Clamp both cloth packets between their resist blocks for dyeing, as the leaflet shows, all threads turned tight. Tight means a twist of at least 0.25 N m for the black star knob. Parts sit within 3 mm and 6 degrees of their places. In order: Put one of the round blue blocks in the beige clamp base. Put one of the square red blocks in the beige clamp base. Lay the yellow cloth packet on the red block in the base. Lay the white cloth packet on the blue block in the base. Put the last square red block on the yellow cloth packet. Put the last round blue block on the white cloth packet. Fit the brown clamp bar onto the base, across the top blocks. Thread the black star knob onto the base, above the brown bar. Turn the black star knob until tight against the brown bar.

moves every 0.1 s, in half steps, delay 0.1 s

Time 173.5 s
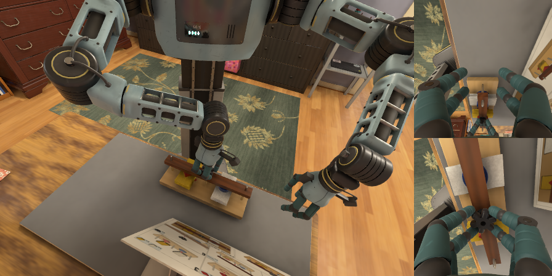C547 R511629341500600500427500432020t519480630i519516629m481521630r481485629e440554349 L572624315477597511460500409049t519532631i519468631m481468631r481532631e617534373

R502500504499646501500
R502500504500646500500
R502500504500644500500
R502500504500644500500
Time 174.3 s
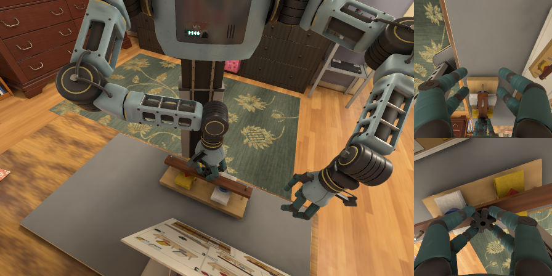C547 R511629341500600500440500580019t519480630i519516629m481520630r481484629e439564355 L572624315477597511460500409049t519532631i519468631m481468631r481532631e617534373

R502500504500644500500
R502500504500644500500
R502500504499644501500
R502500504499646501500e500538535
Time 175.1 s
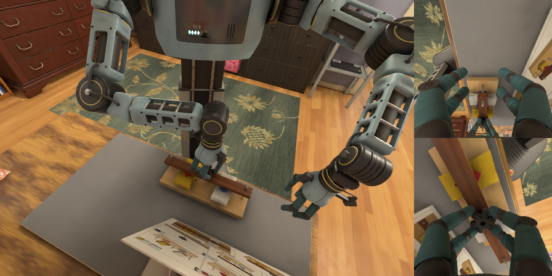C547 R511629341500600500585500553019t519480630i519516629m481520630r481484629e440577366 L572624315477597511460500409049t519532631i519468631m481468631r481532631e617534373

R502500504500554500500
hold
hold
hold
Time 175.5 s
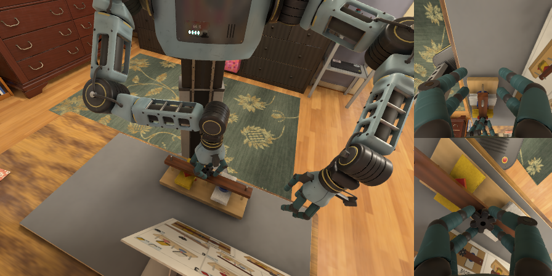C547 R511629341500600500595500531019t519480630i519516629m481520630r481484629e441578368 L572624315477597511460500409049t519532631i519468631m481468631r481532631e617534373

hold
R502500504500496500500t500505498i500495498m500491497r500505498
R502500504500494500500t500501500i500501500m500501500r500501500
R502500504500490500500t500498500i500502500m500502500r500498500
R503500506500486500500t500496500i500504500m500504500r500496500
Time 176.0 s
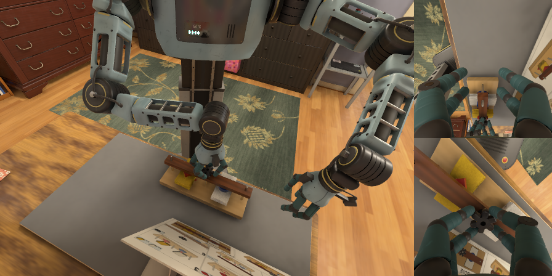C547 R511629341500600500595500533022t519479630i519518629m481522630r481484629e441578368 L572624315477597511460500409049t519532631i519468631m481468631r481532631e617534373

R503500506500470500500t500491500i500510501m500508500r500488501
R503500506499448501500t499489501i500513501m500509500r500485501
R502502504499414501500t499493501i500510501r500485501
R501502501500384500500i500506501m500503501r500492501
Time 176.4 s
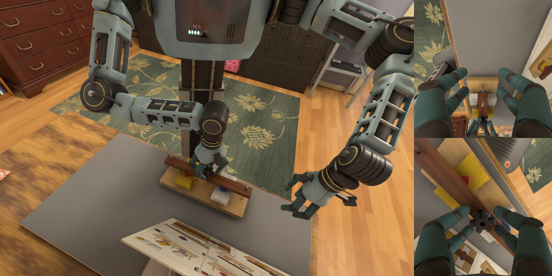C547 R511629342500600499583500556043t519469631i519528630m481530630r481471630e440576366 L572624315477597511460500409049t519532631i519468631m481468631r481532631e617534373

R501502501501366501500r500498501
R501500501501358501500
R503500503500356500500r500502500
R502500504500356500500r500501500
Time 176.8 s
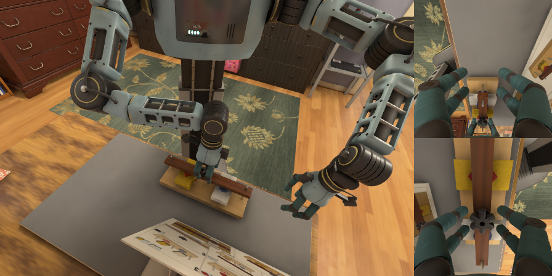C547 R511629341500600500518500598045t518469631i519531631m481531631r481469631e439570360 L572624315477597511460500409049t519532631i519468631m481468631r481532631e617534373

R502500504500356500500
R500502503501356501500
R501502501501356501500
R501502501500356500500
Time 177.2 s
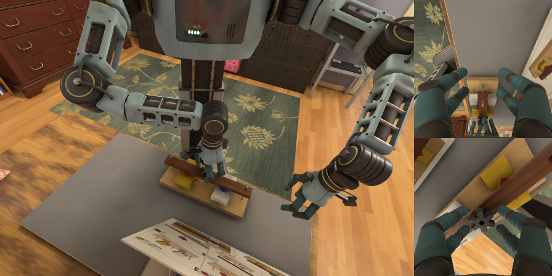C547 R511629341500600500440500580045t518469631i519531631m481531631r481469631e439564356 L572624315477597511460500409049t519532631i519468631m481468631r481532631e617534373

R503500503500356500500
R502500504500356500500
R502500504500356500500
R503500503500356500500
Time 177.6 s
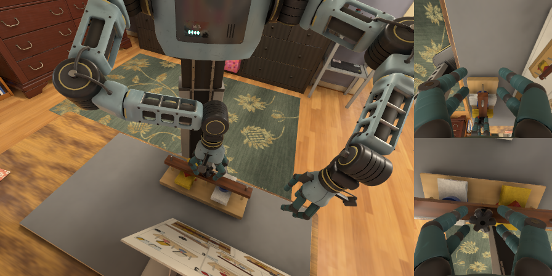C547 R511629342500600500400500509045t518469631i519531631m481531631r481469631e439559352 L572624315477597511460500409049t519532631i519468631m481468631r481532631e617534373

R501500501500356500500
R501500501500356500500
R502502504501356501500
R502502504501356501500
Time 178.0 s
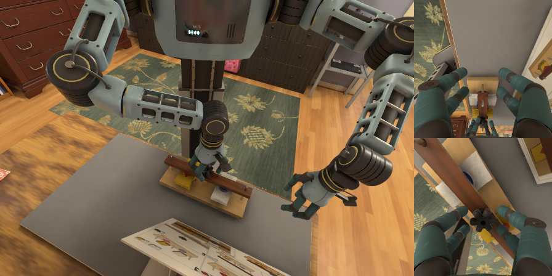C547 R511629341500600500426500433045t518469631i519531631m481531631r481469631e440553349 L572624315477597511460500409049t519532631i519468631m481468631r481532631e617534373

R503502503501356501500
R503500503500356500500
R503500503500356500500
R502500504500356500500
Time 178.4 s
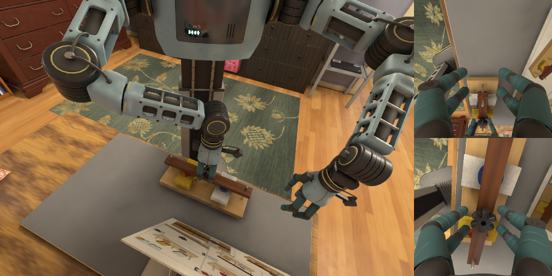C547 R511629341500600500500500400045t518469631i519531631m481531631r481469631e442549347 L572624315477597511460500409049t519532631i519468631m481468631r481532631e617534373

R500500503500356500500
R501500501500356500500
R502502504501356501500
R503502503501364501500
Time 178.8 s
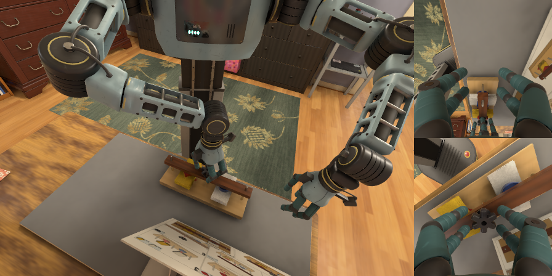C547 R511629341500600500574499433045t518469631i519531631m481531631r481469631e443544346 L572624315477597511460500409049t519532631i519468631m481468631r481532631e617534373

R503502503501402501500
hold
hold
hold
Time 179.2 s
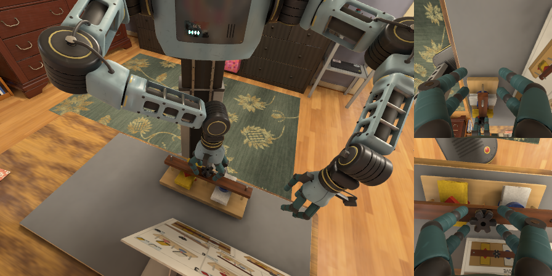C547 R511629341500600500595500469045t518469631i519531631m481531631r481469631e444542345 L572624315477597511460500409049t519532631i519468631m481468631r481532631e617534373

hold
hold
Rt500512500i500488500m500488499r500512500
R502500504499508501500
R502500504499526501500t500512500i500488500m500488500r500512500
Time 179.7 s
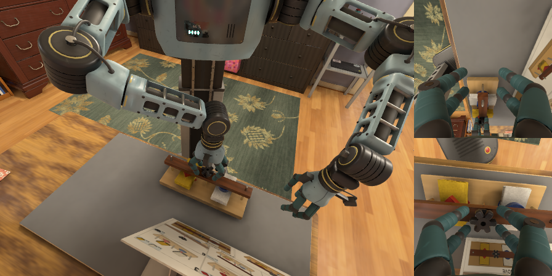C547 R511629341500600500595500469031t518477631i519524631m481524631r481476631e444542345 L572624315477597511460500409049t519532631i519468631m481468631r481532631e617534373

R502500504500552500500t500502499i500495499m500494499r500505499
R502502504500586500500t500504498i500489497m500489497r500510497
R502502504500616500500t500509496i500482493m500482493r500518493
R502502504500634500500t500511496i500482493m500482493r500519493
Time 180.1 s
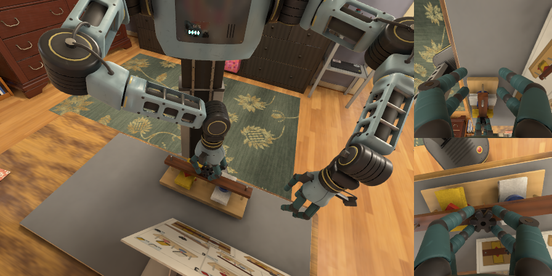C547 R511629341500600500574500433025t518480630i519521631m481521631r481479631e443544346 L572624315477597511460500409049t519532631i519468631m481468631r481532631e617534373

R500502503500642500500t500509497m500482493
R500500503500644500500r500518493
R500500503499646501500
R500500503499646501500
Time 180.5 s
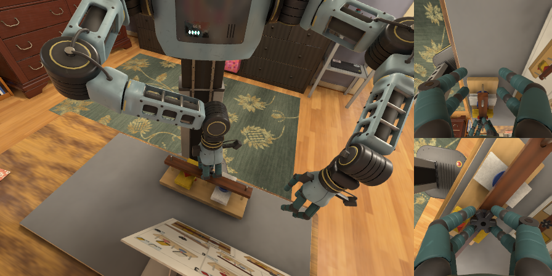C547 R512629341500600500502500400023t518481630i519521631m481520631r481479631e442548347 L572624315477597511460500409049t519532631i519468631m481468631r481532631e617534373

R499500504499646501500
R500500506500644500500
R500500506500644500500
R500500506499644501500
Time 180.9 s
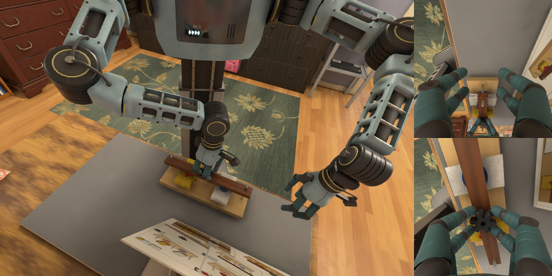C547 R512629341500600500427500432023t519481630i519520631m481519630r481479631e440553349 L572624315477597511460500409049t519532631i519468631m481468631r481532631e617534373

R500500506499646501500
R500500506499646501500
R500500506500646500500
R503500506500644500500e485538525
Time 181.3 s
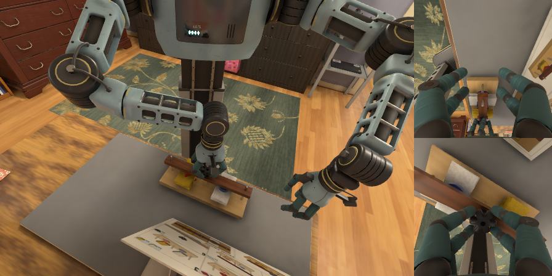C547 R511629341500600500400500509023t519481630i519520631m481518630r481479631e439558352 L572624315477597511460500409049t519532631i519468631m481468631r481532631e617534373

R503500506499644501500
R503500506499644501500
R503500506499646501500
R503500506500646500500
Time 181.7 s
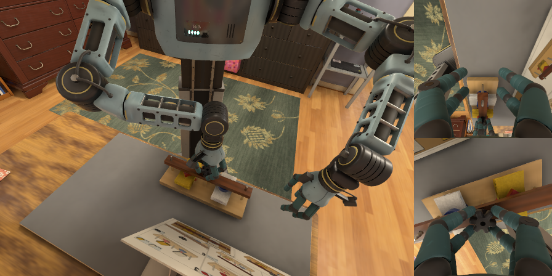C547 R511629341500600500439500580023t519481630i519520630m481518630r481479631e439564356 L572624315477597511460500409049t519532631i519468631m481468631r481532631e617534373

R503500506500646500500
R502500504500644500500
R503500506500644500500
R503500506500644500500
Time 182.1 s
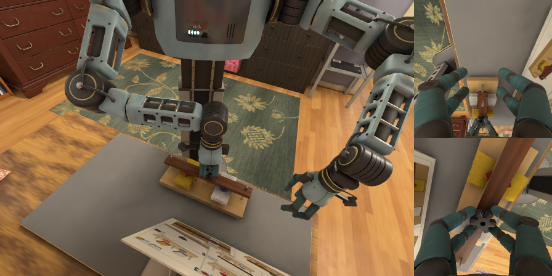C547 R511629341500600500518500598022t519481630i519520630m481518630r481479631e439570360 L572624315477597511460500409049t519532631i519468631m481468631r481532631e617534373

R503500506500646500500
R503500503500646500500m500486494r500519493
R503500503500638500500
R502500504500598500500
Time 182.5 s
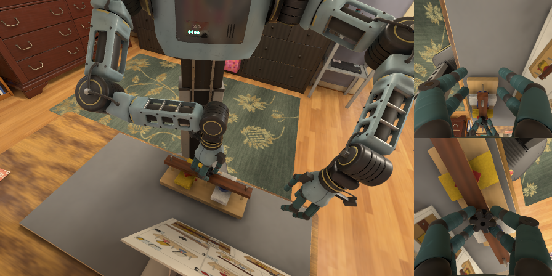C547 R511629341500600500585500553022t519481630i519520630m481518630r481479631e440576366 L572624315477597511460500409049t519532631i519468631m481468631r481532631e617534373

R502500504500554500500
hold
hold
Rt500503500i500490497m500491497r500513496
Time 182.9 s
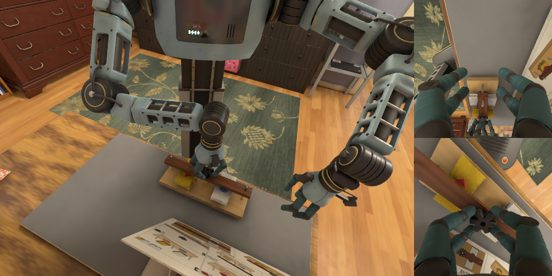C547 R511629341500600500595500531022t519482630i519520630m481518630r481479631e441578368 L572624315477597511460500409049t519532631i519468631m481468631r481532631e617534373

Rt500503499i500489496r500514495
hold
Rt500502500i500492498m500493498r500510497
R503500503500498500500t500501500i500497499m500498499r500504499
R503500503500494500500t500499500i500501500m500501500r500499500
R503500503499492501500t500497500i500503500m500503500r500497500
R503500503499488501500t500495500i500505500m500505500r500495500
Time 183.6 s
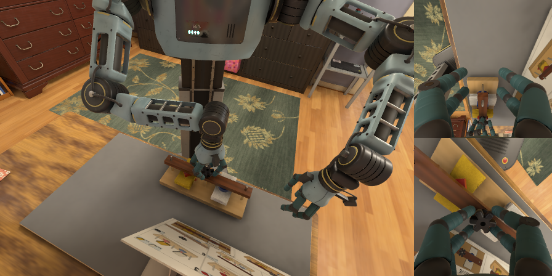C547 R511629341500600500594500534026t519480630i519522631m481520630r481476631e441578367 L572624315477597511460500409049t519532631i519468631m481468631r481532631e617534373

R503502503500472500500t500490500i500509500m500510500r500492500
R502502504500448500500t500492501
R500502503500414500500t500494501i500505500m500507501r500496500
R500500503500386500500
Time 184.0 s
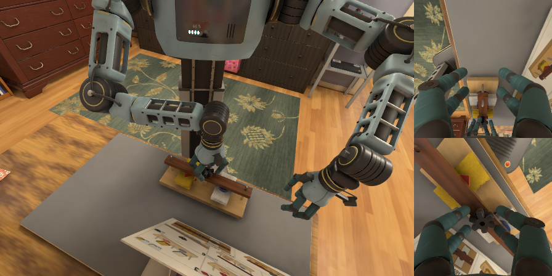C547 R511629342500600500582500557043t519471631i519530631m481529631r481470631e440576366 L572624315477597511460500409049t519532631i519468631m481468631r481532631e617534373

R501500501501368501500
R503500503501360501500m500501500
R503502503500356500500
R502502504500356500500
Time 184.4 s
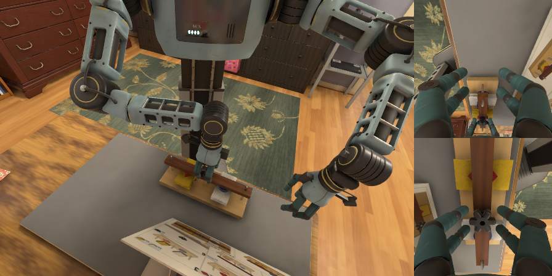C547 R512629341500600500519500598044t519470631i519530631m481530631r481469631e439570360 L572624315477597511460500409049t519532631i519468631m481468631r481532631e617534373

R500502503500356500500
R500500503500356500500
R503500503500356500500
R503500503500356500500
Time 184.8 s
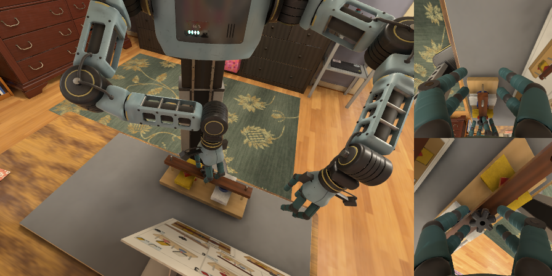C547 R511629341500600500440500580044t519470631i519530631m481530631r481469631e439564356 L572624315477597511460500409049t519532631i519468631m481468631r481532631e617534373

R502502504500356500500
R502502504500356500500
R500502503500356500500
R503500503499356501500
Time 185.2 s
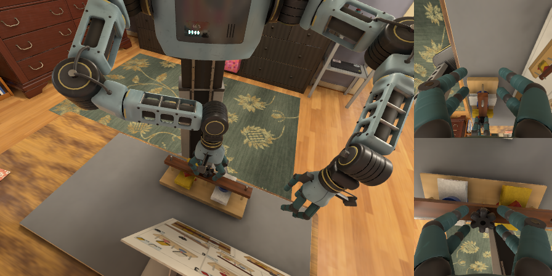C547 R511629341500600500400500510044t519470631i519530631m481530631r481469631e439558352 L572624315477597511460500409049t519532631i519468631m481468631r481532631e617534373

R503500503500356500500
R503500503500356500500
R501500501501356501500
R500502503501356501500
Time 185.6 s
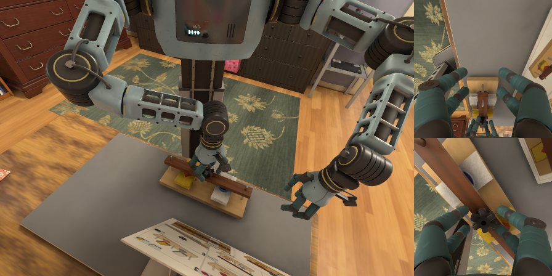C547 R511629341500600500426500433044t519470631i519530631m481530631r481469631e440553349 L572624315477597511460500409049t519532631i519468631m481468631r481532631e617534373

R502502504500356500500
R502502504500356500500
R503500503500356500500
R503500503500356500500
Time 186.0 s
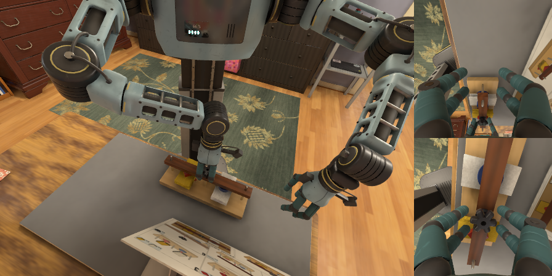C547 R511629341500600500500500400044t519470631i519530631m481530631r481469631e442548347 L572624315477597511460500409049t519532631i519468631m481468631r481532631e617534373

R503500503501356501500
R503500503500356500500
R502502504500356500500
R502502504500364500500
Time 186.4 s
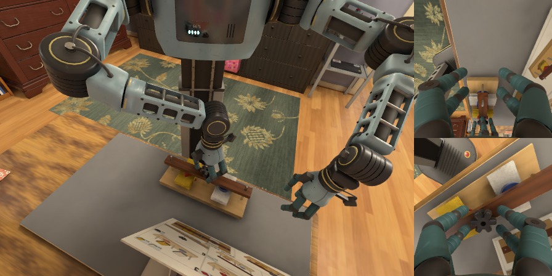C547 R511629341500600500574500432044t519470631i519530631m481530631r481469631e443544346 L572624315477597511460500409049t519532631i519468631m481468631r481532631e617534373

R500500503500402500500
R501500501500446503500
hold
R503502503
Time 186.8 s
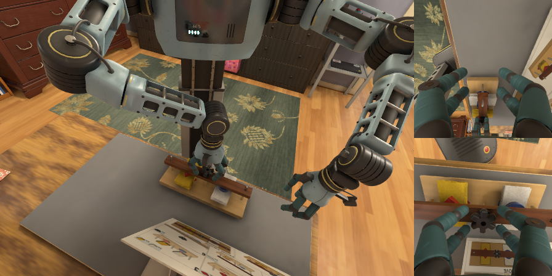C547 R511629341500600500595500469044t519470631i519530631m481530631r481469631e444542345 L572624315477597511460500409049t519532631i519468631m481468631r481532631e617534373

R502502504500500500500
hold
hold
R503502503500502500500t500512500i500489500m500488500r500512500
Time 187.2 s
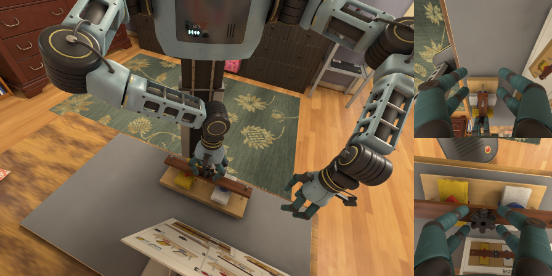C547 R511629341500600500595500470044t519470631i519530631m481530631r481469631e444542345 L572624315477597511460500409049t519532631i519468631m481468631r481532631e617534373

R503502503500508500500
R503500503500526500500i500489500m500488500r500512500
R502500504500552500500t500503499i500495499m500495499r500505499
R502500504500586500500t500507497i500490497m500489496r500511496
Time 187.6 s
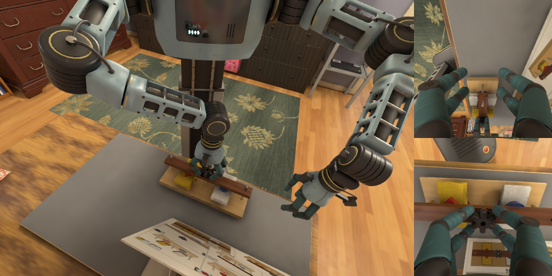C547 R511629341500600500591500458027t519479632i519522631m481523632r481478632e444542345 L572624315477597511460500409049t519532631i519468631m481468631r481532631e617534373

R502502504500616500500t500512495i500483493m500481492r500518493
R502502504500634500500i500482493m500480492r500519492
R503500503499642501500r500518493
R502500504499644501500m500482493
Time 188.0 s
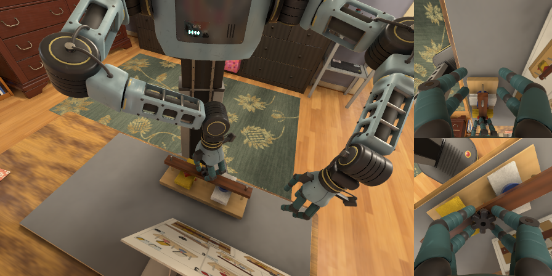C547 R511629341500600500542500409024t519481630i519521630m481521631r481479631e443546346 L572624315477597511460500409049t519532631i519468631m481468631r481532631e617534373

R502500504500646500500
R502500504500646500500
R502500504500646500500
R502500504500644500500
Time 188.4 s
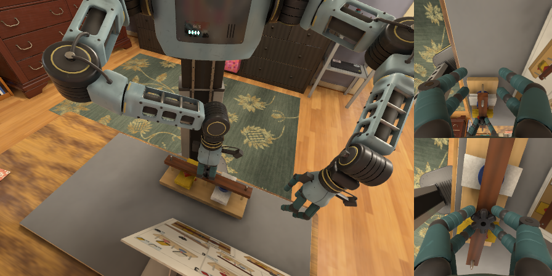C547 R512630341500600500460500408024t519481630i519521630m481521631r481479631e441551348 L572624315477597511460500409049t519532631i519468631m481468631r481532631e617534373

R502500504500644500500
R502500504499644501500
R502500504499646501500
R500500506499646501500
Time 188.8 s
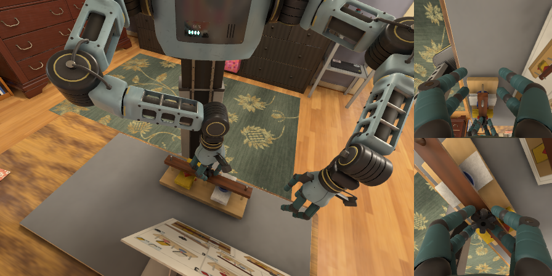C547 R511630341500600500406500467024t519481630i519521630m481521631r481479631e440555350 L572624315477597511460500409049t519532631i519468631m481468631r481532631e617534373

R500500506500646500500
R500500506500644500500
R502500504500644500500
R503500506499644501500
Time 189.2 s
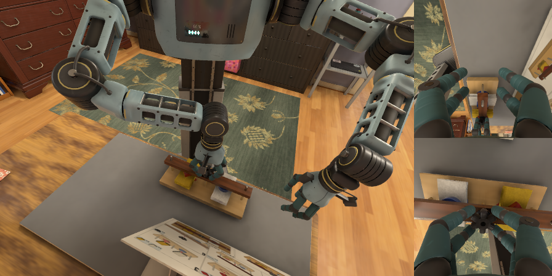C547 R511630341500600500412500548024t519481630i519521630m481521631r481479631e439561353 L572624315477597511460500409049t519532631i519468631m481468631r481532631e617534373

R503500506499646501500
R503500506499646501500
R503500506500646500500
R503500506500644500500
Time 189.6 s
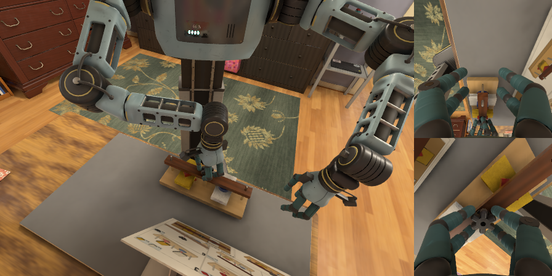C547 R511630341500600500477500597024t519481630i519521630m481521631r481479631e439566357 L572624315477597511460500409049t519532631i519468631m481468631r481532631e617534373

R503500506500644500500
R503500506500644500500
R503500506500646500500e498540534
R503500506500646500500
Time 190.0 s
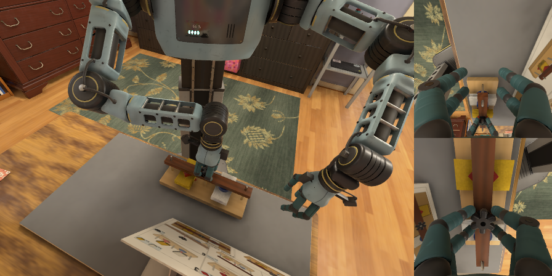C547 R511630341500600500557500582024t519481630i519520630m481521631r481479631e439573362 L572624315477597511460500409049t519532631i519468631m481468631r481532631e617534373

R503500506500638500500
R503500506500598500500
R504500504500554500500
hold
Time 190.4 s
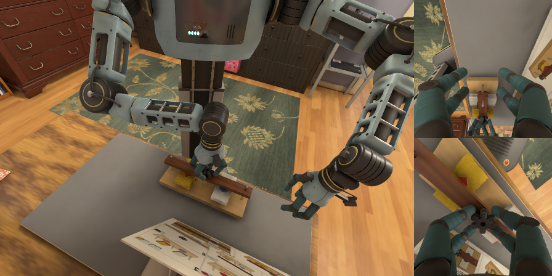C547 R511630341500600500594500533023t519481630i519520630m481521631r481479631e440578367 L572624315477597511460500409049t519532631i519468631m481468631r481532631e617534373

hold
hold
hold
R502500504500496500500t499505498i500492497m500491497r500509497 L490510510t500507500i500493500m500493500r500507500
R502500504500494500500t500501500i500501500m500501500r500501500 L477522516
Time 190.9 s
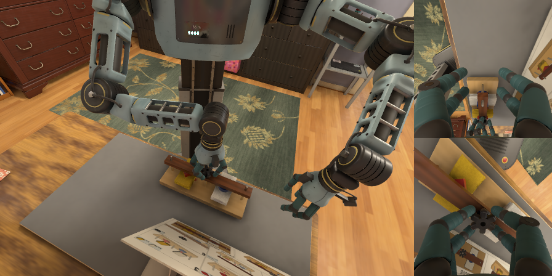C547 R511630341500600500595500531024t519480630i519520630m481521631r481478631e441578367 L571624315477597511460500409050t519533631i519467631m481467631r481533631e617534373

R502500504500492500500t500498500i500502500m500502500r500498500 L457538526
R503500503500488500500t500496500i500504500m500504500r500496500 L440552532
R503500503499470501500t500491500i500508500m500508500r500492500 L426564538499498501500
R503500503499448501500t499490500i500508500m500509500r500492500 L418572541
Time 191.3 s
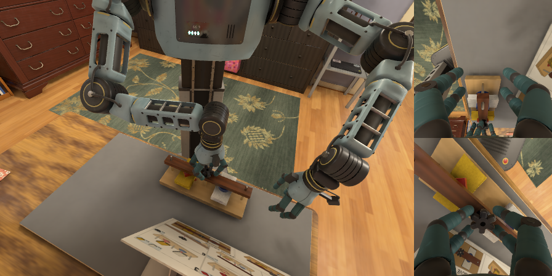C547 R511630341500600500592500538033t519476630i519525630m481525631r481474631e440577367 L562632319477597511460500408062t519539631i519461631m481462631r481539631e614538370

R503500503500418500500t499493500m500506500r500494500 L425570539
R501502501501392501500r500498500 L439562533
R501502501501374501500t500500501i500501501 L458550524
R500502503500366500500 L475540518
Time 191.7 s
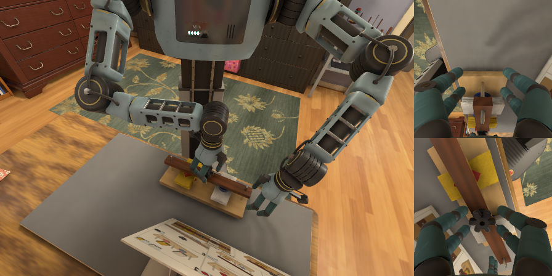C547 R511630341500600500559500581045t519469631i519531631m481531631r481469631e440573362 L551643324476597510460500408062t519539631i519461631m481461631r481539631e608543367

R502500504500364500500 L489532512
R502500504500364500500 L496526507
R502500504500366500500 L502520504
R503502503501366501500 L503516503
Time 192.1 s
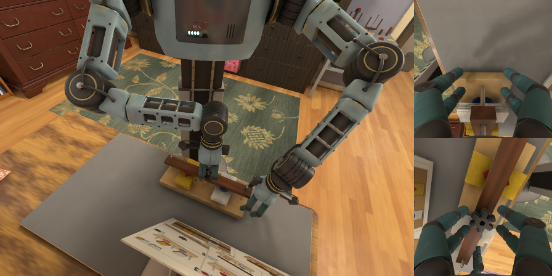C547 R511629342500600500484500599045t519470631i519531631m481531631r481469631e439567358 L549647325476597510460500408062t519539631i519461631m481461631r481539631e606546366

R503502503500366500500 L503512503
R501502501500364500500 L502510504
R500500503500364500500 L503508506
R500500503500364500500
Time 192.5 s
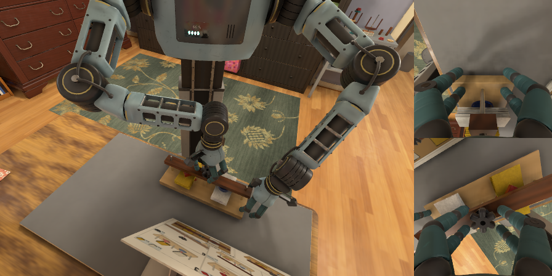C547 R511630341500600500419500559045t519470631i519531631m481531631r481469631e439562354 L549649325476597510460500408062t519539631i519461631m481461631r481539631e605547366

R503500503500364500500
R503500503500364500500
R503500503500364500500 Lm500499501r500500501
R503502503500366500500
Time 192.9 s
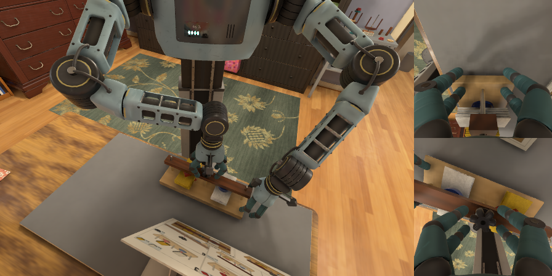C547 R511629341500600500401500485045t519470631i519531631m481531631r481469631e439557351 L549649325476597510460500408062t519539631i519461631m481462631r481539631e605547366

R503502503501366501500
R501502501499366501500
R501500501500364500500
R501500501500364500500 Lm500498500
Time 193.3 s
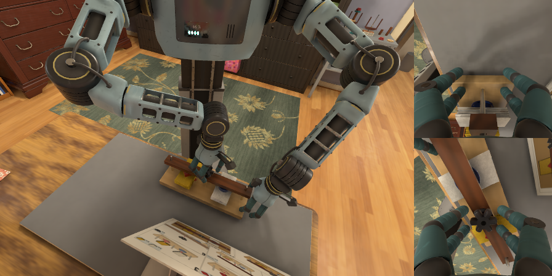C547 R511630341500600499440500420045t519470631i519531631m481531631r481469631e441552348 L549649325476596510460500408062t519539631i519461631m481462631r481539631e605547366

R502500504501364501500
R503500503500364500500
R503502503501364501500 Lr500501500
R503502503500372500500
